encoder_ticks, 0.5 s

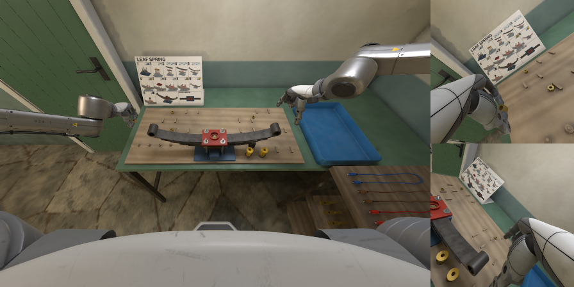R joints 100 86 -111 113 -100 32 -145, 570 -295 277, 0 0 -100, 94 34 0, 69, tips 9 -7 133, 16 109 135, 7 47 81, -11 43 71. L joints 78 81 -117 109 19 -30 100, 638 414 153, 5 0 -100, -100 -4 -5, 5, tips 17 -36 122, 19 -66 123, 7 -48 68, -11 -46 61. Torso joints 803. Base. Head 0 55. Camera 128 0 691, 57 0 -82, 0 -100 0
3184,3022,780,3328,908,2412,395,69,9,-7,133,16,109,135,7,47,81,-11,43,71,2935,2968,713,3287,2265,1710,3191,5,17,-36,122,19,-66,123,7,-48,68,-11,-46,61,803,0,0,2048,2047,2673

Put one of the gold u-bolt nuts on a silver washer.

3185,3022,780,3328,909,2413,394,69,9,-7,133,16,109,135,7,47,81,-11,43,71,3121,3023,628,3362,2441,1689,3063,0,18,-45,119,20,-58,120,7,-48,68,-11,-46,61,803,0,0,2048,2047,2673
